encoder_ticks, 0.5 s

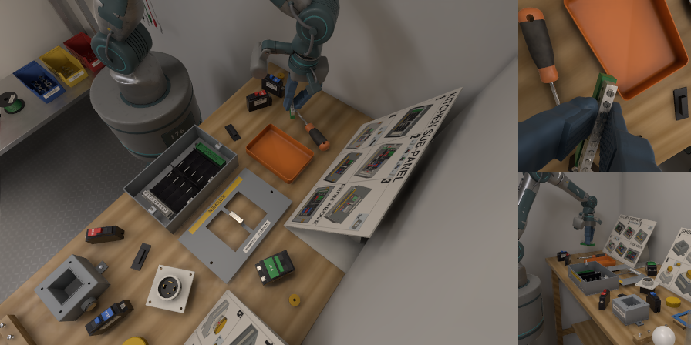R joints -22 23 98 -3 65 -109, 508 179 126, -9 -9 -99, -74 -67 13, 9. Torso joints 103. Base. Camera 781 -261 713, -30 34 -89, 76 65 -1
1798,2313,3166,2012,2790,812,9,103,0,0,2048

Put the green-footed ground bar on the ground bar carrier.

1955,2201,3336,2097,2741,1307,0,103,0,0,2048
